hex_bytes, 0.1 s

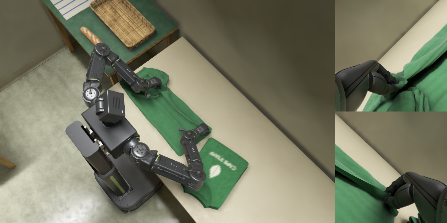R 144 2002 747, 26 94 22, 72 -34 60, 0, tips 13 29 105, 23 41 105, 4 42 107, -11 38 102, -23 40 92. L -132 1981 1032, 17 98 11, -81 21 -56, 0, tips 10 -31 105, 21 -39 105, 2 -41 107, -11 -38 102, -23 -40 92. Base. Camera 2030, -4 92 40, 100 4 0

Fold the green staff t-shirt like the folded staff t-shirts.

8008267DB84C7FA7FFFFF8008008008008008008008008008008008008008008007F97AD7BF7B1808869FFF800800800800800800800800800800800800800800800800800800
